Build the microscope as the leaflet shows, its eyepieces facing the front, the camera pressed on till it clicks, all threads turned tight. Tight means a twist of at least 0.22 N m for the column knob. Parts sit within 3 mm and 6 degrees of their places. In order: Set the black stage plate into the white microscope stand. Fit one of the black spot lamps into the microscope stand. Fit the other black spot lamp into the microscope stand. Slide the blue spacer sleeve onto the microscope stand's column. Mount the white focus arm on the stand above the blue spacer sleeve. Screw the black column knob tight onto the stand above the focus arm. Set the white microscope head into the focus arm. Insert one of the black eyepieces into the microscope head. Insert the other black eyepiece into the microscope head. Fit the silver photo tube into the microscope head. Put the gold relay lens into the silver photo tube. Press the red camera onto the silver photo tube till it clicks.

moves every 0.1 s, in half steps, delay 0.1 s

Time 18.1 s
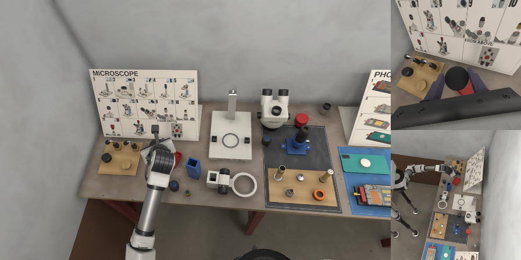C559 R452705365473570566593501537054e446697246

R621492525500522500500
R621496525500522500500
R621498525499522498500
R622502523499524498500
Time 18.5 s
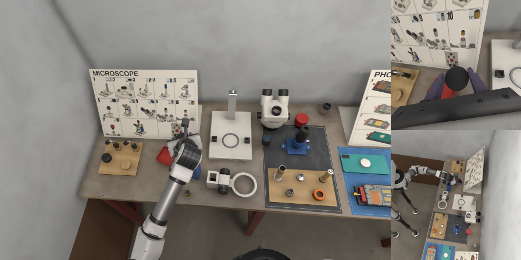C559 R478703370484571569598501522054e447697257

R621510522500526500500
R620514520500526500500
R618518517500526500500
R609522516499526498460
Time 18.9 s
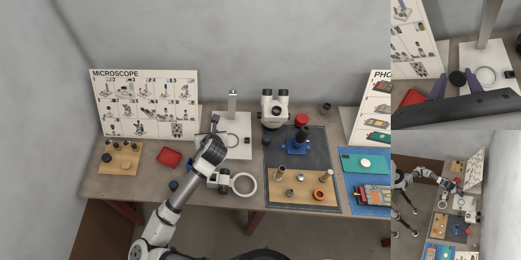C559 R504706374497571570600501503044e451698269

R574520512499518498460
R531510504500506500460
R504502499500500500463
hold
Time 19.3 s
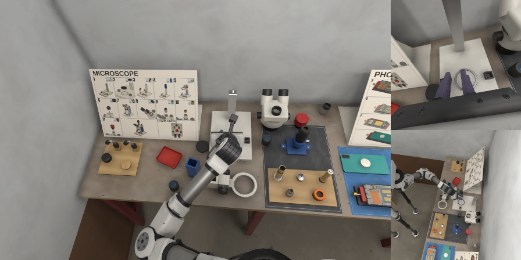C559 R514709376503571570600501496008e454699274

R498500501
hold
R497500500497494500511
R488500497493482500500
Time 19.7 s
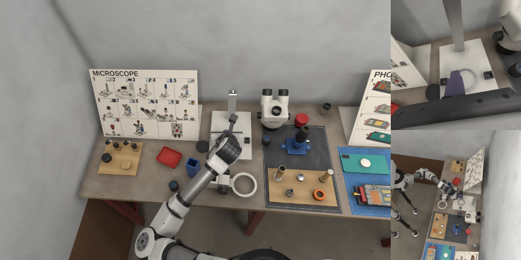C559 R514709376502572569600500497000e454699275

R476500495486466498536
R465502494479448496500e496456558
R456504491471432492540e479414576
R448506487468418487540e474388579
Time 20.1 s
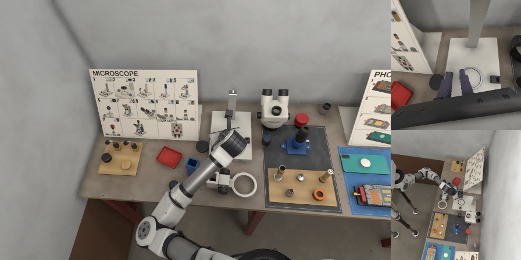C559 R506709374482582554595500533034e453690286

R448506487470414483540e480390567
R453504488474418479539e485402546
R459504488479428476528e486416525
R466504491482438476500e487428512
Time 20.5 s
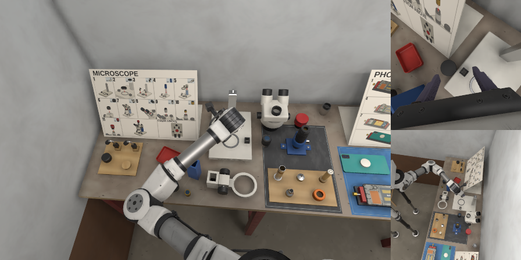C559 R496711372472593522560500580090e449669296

R471506494486448478500e485438504
R478516497491458482500e488460497
R482524499495470484500e491484492
R490528500498484491500
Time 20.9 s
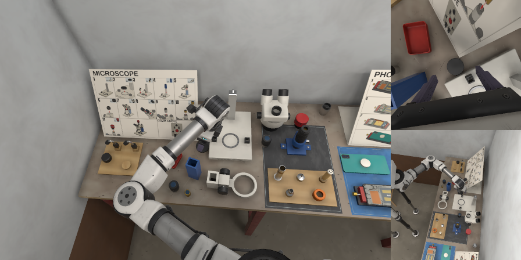C559 R491714371481598506531500595090e447661296

R497526500
R500516500500498500500
hold
R500500500
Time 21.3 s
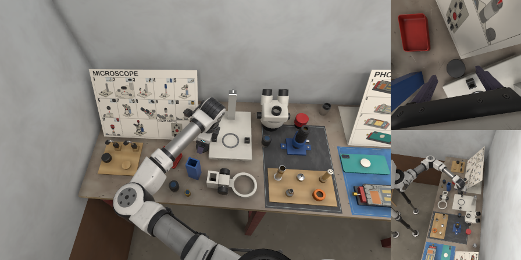C559 R490717371481598505528500596090e447662295

hold
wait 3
R498484501497502490500
R496472501494502479500
R494484499494500479500
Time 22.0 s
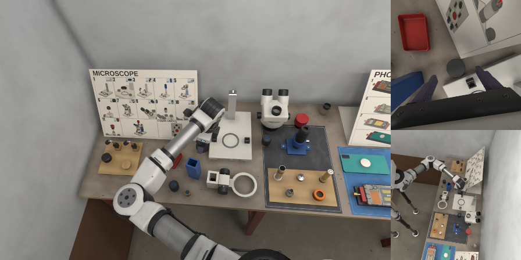C559 R490715371486599504529500596090e446662294

R497506500495500486500
R498518501497500492500
R500520500
hold
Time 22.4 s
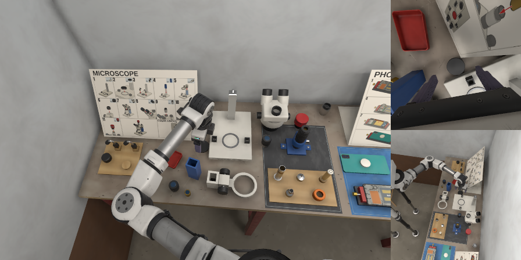C559 R490716371496600501529500596090e446665293

R500504500
hold
hold
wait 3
R500518500500500500491
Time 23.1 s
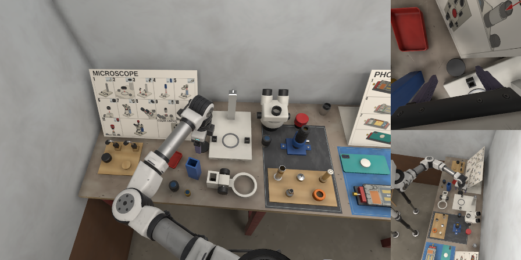C559 R490717371496600501529500596090e446665293

R497536500500500500485
R496544501
R498540501501498502484
R500532500
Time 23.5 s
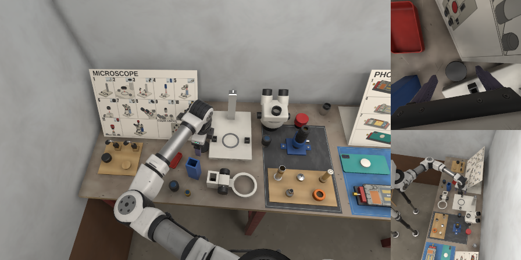C559 R489725371495600501528500596079e446668292

R500524500
hold
R500504500
hold
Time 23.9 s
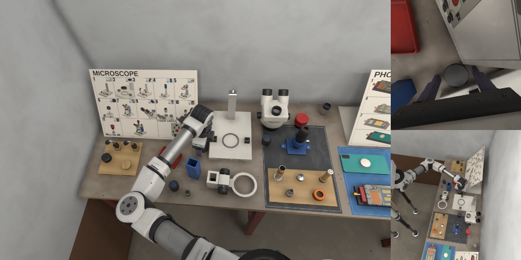C559 R489729371495600502528500596074e447670292

R500500500500500500460
R500500500500500500460
R500500500500500500460
hold
R500500500500500500460
R500500500500500500490
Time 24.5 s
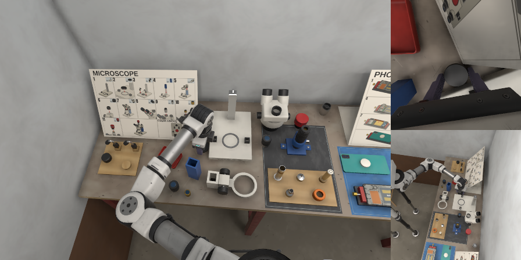C559 R489729371495600502528500596054e447670292

R500500500500500500490
R500500500500500500490
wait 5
R503472500500504500500
R510446503500512500500
R528440504500532500500
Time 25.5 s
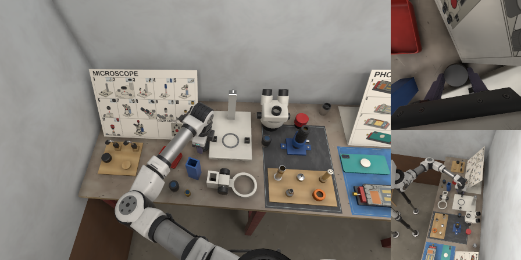C559 R490723371495600502532500595054e446667292

R551452504499552498500
R565466506498568501500
R572474509498576501500
R569478508500574500500
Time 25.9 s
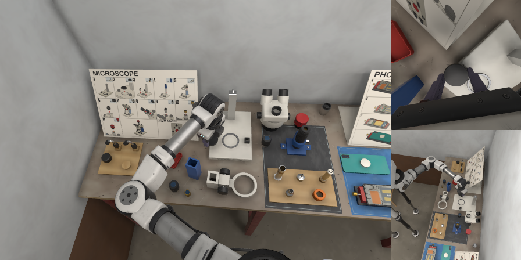C559 R503715372496600503571501570054e449661299

R562480509500568500500e519490528
R554484505500560500500
R546490505500550500500
R536502505500540500500
